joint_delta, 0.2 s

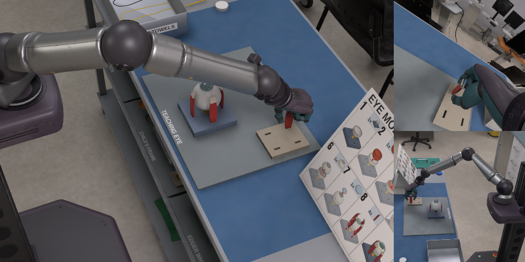R joints 46 66 35 64 -11 26 -26, 698 -236 61, 0 14 -99, 100 -2 0, 20, tips 15 22 124, 15 72 125, 6 43 74, -10 40 66, -22 39 59. Torso joints 735. Base. Camera 33 -1201 1295, 26 61 -75, 92 -39 -1

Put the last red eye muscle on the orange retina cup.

R500500500500500500500493t500505500i500496500m500500500r500500499l500500499
